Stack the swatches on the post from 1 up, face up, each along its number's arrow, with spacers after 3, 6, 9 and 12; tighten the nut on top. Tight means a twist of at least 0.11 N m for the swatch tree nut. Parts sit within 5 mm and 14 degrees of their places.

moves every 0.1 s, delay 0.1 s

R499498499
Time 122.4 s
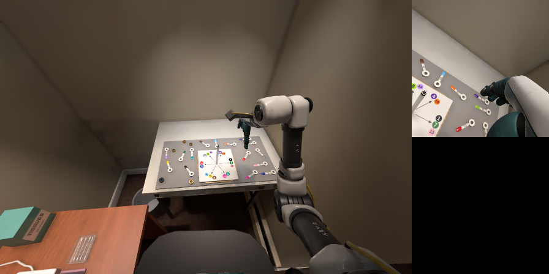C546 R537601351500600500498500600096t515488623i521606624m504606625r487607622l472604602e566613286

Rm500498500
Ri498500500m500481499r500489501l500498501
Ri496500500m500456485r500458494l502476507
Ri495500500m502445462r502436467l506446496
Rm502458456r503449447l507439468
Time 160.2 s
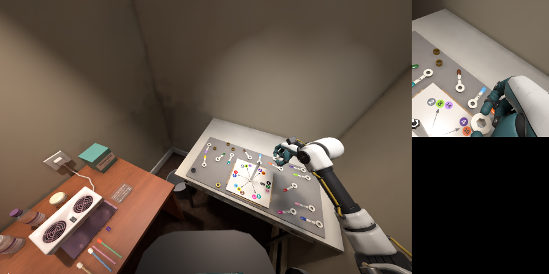C546 R581636345465593492514513598013t518527607i517565608m506544565r490543557l478541552e602609247

R480489499501478503500t499502499i501495498
R480490499501478503500
R481491498501478503500
R482491497501479503500
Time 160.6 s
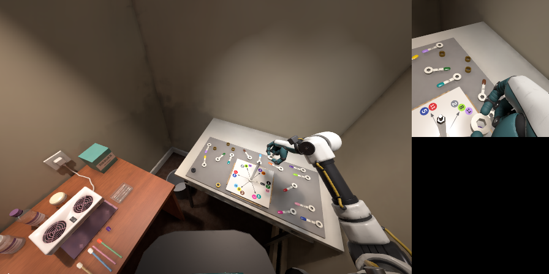C546 R573632344465592482481512598013t518527607i517565608m506544565r490543557l478541552e601609253

R483493496502479503500
R483494496502479503500
R484496496502478503500
R486497496502478503500
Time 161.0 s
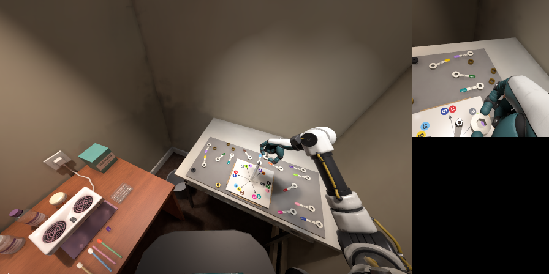C546 R566630343468591475454508589013t517527607i518565608m506544565r490543557l478541552e598610258

R488500496502479503500
R489502496502479503500
R490504496502479503500
R491505496502481503500
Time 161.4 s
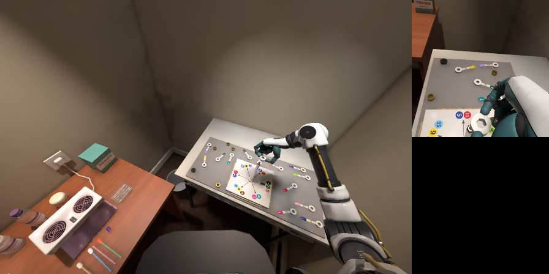C546 R562630341472591469431504572013t517527607i518565608m506544565r490543557l478541552e592611265

R494504496501486503500
hold
R498499499500497500500
hold
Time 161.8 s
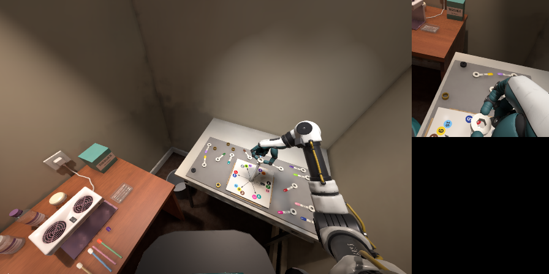C546 R560632340475590465418500558013t517527607i518565608m506544565r490543557l478541552e589612269

hold
R500505498501499499500
R500511497502498499500
R500513497
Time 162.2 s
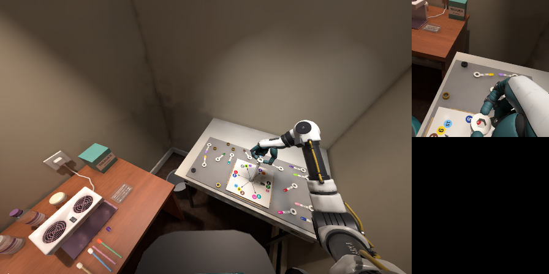C546 R560632340476591465417500556013t517527607i518565608m506544565r490543557l478541552e588613269

R499511498
R499510499
R499512499
R499518499
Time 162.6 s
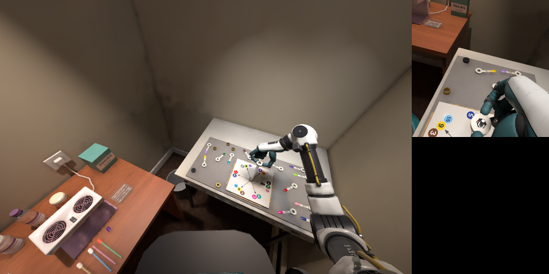C546 R560638339477591466417500555013t517527607i518566608m506544565r490543557l478541552e586614268

R499526499
R499535499
R499543499
R499549499
